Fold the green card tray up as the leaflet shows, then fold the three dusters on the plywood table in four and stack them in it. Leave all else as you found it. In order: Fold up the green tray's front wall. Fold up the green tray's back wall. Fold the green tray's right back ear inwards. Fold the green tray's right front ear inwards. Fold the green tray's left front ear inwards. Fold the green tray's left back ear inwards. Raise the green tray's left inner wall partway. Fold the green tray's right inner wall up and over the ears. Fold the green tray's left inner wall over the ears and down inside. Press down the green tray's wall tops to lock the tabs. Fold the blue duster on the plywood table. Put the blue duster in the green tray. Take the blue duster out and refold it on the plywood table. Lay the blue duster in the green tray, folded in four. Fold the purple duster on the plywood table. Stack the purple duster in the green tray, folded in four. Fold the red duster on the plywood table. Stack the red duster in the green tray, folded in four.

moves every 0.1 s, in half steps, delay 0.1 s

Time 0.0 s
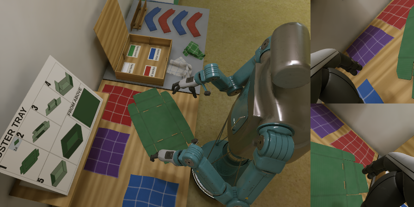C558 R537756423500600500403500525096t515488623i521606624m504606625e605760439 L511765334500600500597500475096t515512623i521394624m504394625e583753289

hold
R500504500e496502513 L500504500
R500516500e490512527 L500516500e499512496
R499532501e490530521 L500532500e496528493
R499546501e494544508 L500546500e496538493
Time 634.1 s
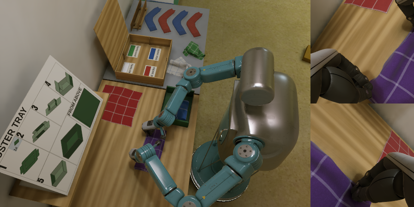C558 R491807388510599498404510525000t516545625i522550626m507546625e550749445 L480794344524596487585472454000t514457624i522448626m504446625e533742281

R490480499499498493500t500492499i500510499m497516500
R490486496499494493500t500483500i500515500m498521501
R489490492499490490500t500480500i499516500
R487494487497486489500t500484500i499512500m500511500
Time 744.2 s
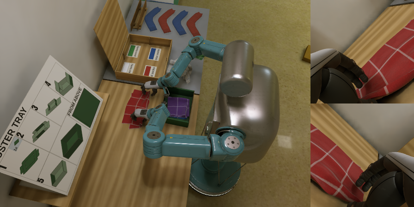C558 R487804456483599504405483525033t515523624i521570626m504571626e562751507 L475804410484599504595517475034t515478624i521428625m505430625e498723339

R500496500 L500496500t500499500
hold
hold
hold
R496490501500500497500 L496490501500500497500
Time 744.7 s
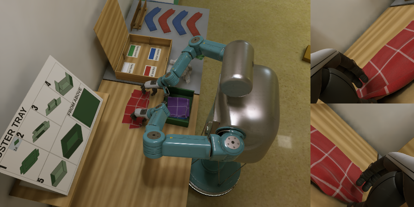C558 R487803456483599504405483525034t515522624i521571625m504571626e562751507 L475803410484599504595517475033t515477624i521429625m505429625e498723339

R492480503499500493500 L493480501500500494500
R492474503497500492500 L490474501499500493500
R492474503499500493500 L492474503497500492500
R492474503499500493500 L492474503497500492500
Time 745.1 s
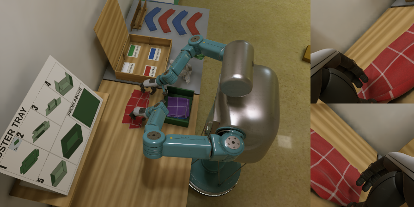C558 R486800456487599503404487525034t515522624i521571625m504571626e561749507 L474800410487599504596514475033t515477624i521429625m505429625e498720338

R490476501499500493500 L492478503499500493500
R494486500499500496500 L493486501e501484501
L497494500
hold
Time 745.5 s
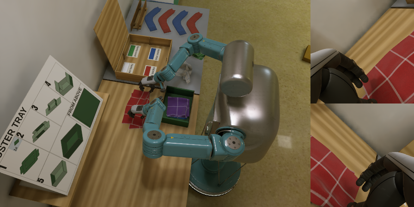C558 R485795456492600502404491525034t515522624i521571625m504571626e559746507 L473795410492600502596509475033t515477624i521429625m505429625e498716337

hold
hold
R497494503500490497500t500495500i500505500m500505500 L489502509500498497500
R496488504500480492500i500506500m500506500 L477504517499498493500
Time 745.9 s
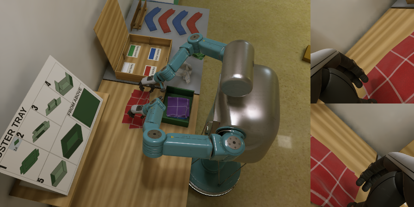C558 R485795456492600502404491525034t515522624i521571625m504571626e559746507 L473795410492600502596509475033t515477624i521429625m505429625e498716338

R494486508500478492500t500495500 L473508521499498493500
R494486506500476492500 L475510520499498493500
R494486506500476492500 L476510518499496496500
R494484506500476492500 L476510518499498496500
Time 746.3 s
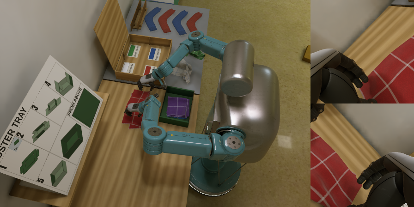C558 R484793457496600502401496512044t515518624i521577625m504577626e560742509 L469797414496600501597504476033t515477624i521429625m505429625e498718341

R496486507501478490500 L479514516499498493500
R494486506501478490500 L479516516499498493500
R493486504500476492500 L479516516500498494500
R496486504500476492500 L480516514500498494500
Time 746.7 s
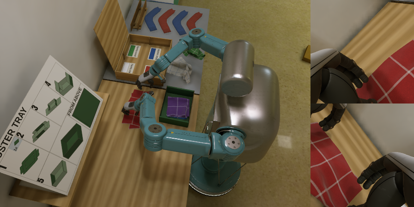C558 R483790459503600502400503495045t515517624i521577625m504577626e559739510 L464799417501600500598499478033t515477624i521429625m505429625e499721346

R494486506500476492500 L482516513499498496500e504510524
R494488506500476492500 L483518511499498496500
R494488506500476492500e490480499 L484520513
R496488504500478492500 L487522510
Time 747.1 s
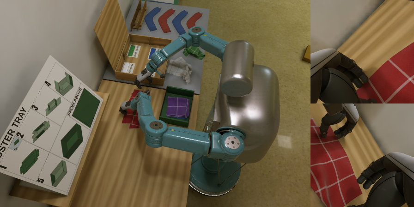C558 R482787460509600503404510475045t515517624i521577625m504577626e558736510 L460803421505600499598495480033t515477624i521429625m505429625e500724351

R497490503500488494500 L492514506
R500496500500496497500
hold
R500500500
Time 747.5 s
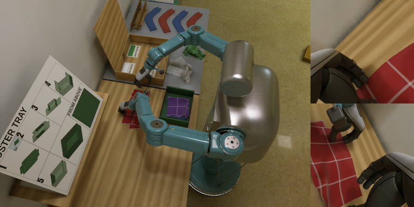C558 R482785460513599505407514465045t515517624i521577625m504577626e556733510 L458806422506600499598494480033t515477624i521429625m505429625e500727354

hold
hold
L500504500
L500510500
L501512501
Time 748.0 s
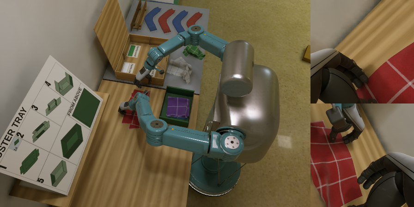C558 R482785460513599505407514465045t515517624i521577625m504577626e556733510 L458807422506600499598494480033t515477624i521429625m505429625e500727354

L500510500
L500506500
hold
hold
L504504499500500500500t500496500i500505500m500505500
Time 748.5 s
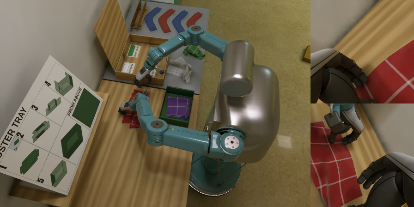C558 R482785460513599505407514465045t515517624i521577625m504577626e556733510 L458808422505600499598495480033t515477624i521429625m505429625e501728354

L507504499
L508506497500500500500t500496500i500505500m500505500
L508504497t500496500i500505500m500505500
L508504497499500501500i500505500m500505500
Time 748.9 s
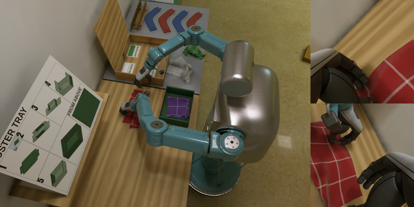C558 R482785460513599505407514465045t515517624i521577625m504577626e556733510 L459808422505600499598495480025t515474624i521433625m505434625e500728354

L508504497t500497500i500505500m500505500
L508504497500500500500t500496500i500505500m500505500
L507504496i500505500m499505500
L507506499500500500500t500496500i500505500m499505500
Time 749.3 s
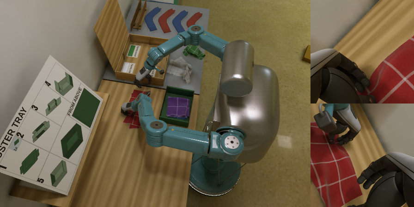C558 R482785460513599505407514465045t515517624i521577625m504577626e556733510 L460808422503600499598497480015t515470624i521439625m505440625e500727353

L507506499499500501500t500496500i500506500m500505500
Lt500496500i500506500m500505500
Lt500496500i500506500m500506500
Lt500496500i500506499m500506500
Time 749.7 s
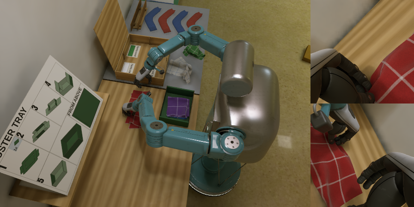C558 R482785460513599505407514465045t515517624i521577625m504577626e556733510 L461808421502600499598498480005t515466624i521445626m504446626e500727352

Lt500495500i500507498m500506499
Lt500495500m500505499
Lt500498499i500502499m500502499
Lt501487496i499509497m501505498
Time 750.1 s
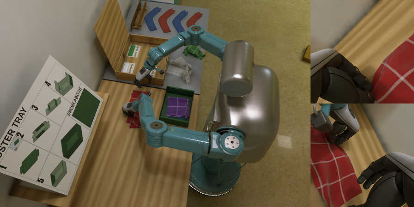C558 R482785460513599505407514465045t515517624i521577625m504577626e556733510 L461808421502600499598497480000t516464625i521450626m504451626e500727352

Lt502476490i498516493m501508495
Lt503469486i497521490m501511494
Lt503470486
L501504499500500500500
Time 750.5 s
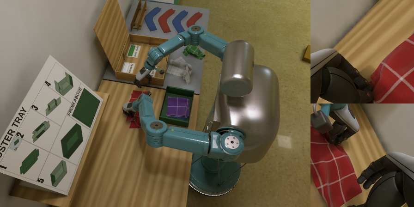C558 R482785460513599505407514465045t515517624i521577625m504577626e556733510 L461808421503600499598497480000t515463625i520452625m504453625e500727352

hold
hold
hold
L503496500
L504486499500502500500
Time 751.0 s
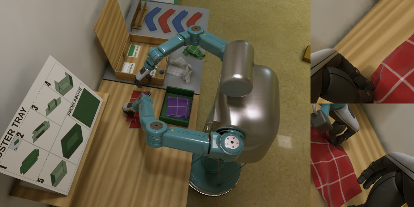C558 R482785460513599505407514465045t515517624i521577625m504577626e556733510 L461808421503600499598497480000t516463625i521452625m507452625e500727352

L504480499
R500500500 L504478499501504501500
L506478500501506501500
L504478499499508501500
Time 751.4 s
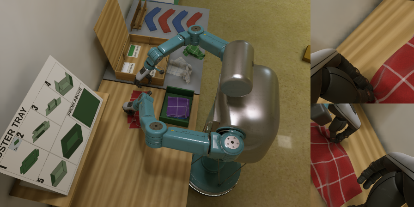C558 R482785460513599505407514465045t515517624i521577625m504577626e556733510 L462805421502600500598498479000t516463625i521452625m507454624e499725350

L507478499499508501500t503475488
L508480497500508500500
L510480496500510500500
L511480497500510500500
